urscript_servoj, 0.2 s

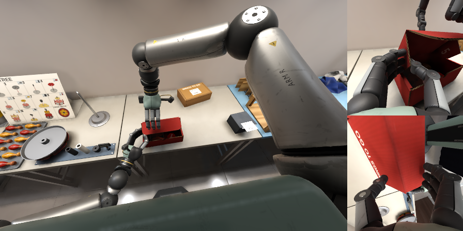R joints 111 3 -113 84 -69 39 -4, 478 34 199, -27 5 -96, -96 7 28, 79, tips 0 -49 145, 23 47 147, 0 48 147, -23 47 147. L joints 11 51 -82 119 57 -1 116, 464 111 114, 90 -42 5, -42 -91 -1, 0, tips 0 11 145, 23 -6 146, 0 -7 147, -23 -8 147. Torso joints 746. Base. Head -9 52. Camera 129 -9 666, 61 -9 -79, -15 -99 0
servoj([1.9315, 0.0536, -1.9795, 1.4672, -1.2088, 0.6765, -0.0757]) # right
rq_move(96) # right
set_thumb([0.000, -0.049, 0.145]) # right
set_index([0.023, 0.047, 0.147]) # right
set_middle([0.000, 0.048, 0.147]) # right
set_ring([-0.023, 0.047, 0.147]) # right
servoj([0.1932, 0.8959, -1.4393, 2.0728, 0.9990, -0.0089, 2.0229]) # left
rq_move(254) # left
set_thumb([0.000, 0.011, 0.145]) # left
set_index([0.023, -0.006, 0.146]) # left
set_middle([0.000, -0.007, 0.147]) # left
set_ring([-0.023, -0.008, 0.147]) # left
set_torso([0.746])
set_base([0.000, 0.000, 0.0000])
set_head([-0.1502, 0.9013])

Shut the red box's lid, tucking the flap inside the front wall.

servoj([1.9291, -0.1107, -2.0764, 1.2866, -1.2264, 0.8182, -0.2496]) # right
rq_move(94) # right
set_thumb([0.000, -0.050, 0.145]) # right
set_index([0.023, 0.047, 0.146]) # right
servoj([0.1954, 0.8978, -1.4403, 2.0728, 0.9929, -0.0128, 2.0245]) # left
set_thumb([0.000, -0.001, 0.139]) # left
set_index([0.023, -0.005, 0.146]) # left
set_middle([0.000, 0.000, 0.144]) # left
set_ring([-0.023, -0.002, 0.145]) # left
set_base([0.000, 0.000, 0.0003])
set_head([-0.1477, 0.9016])
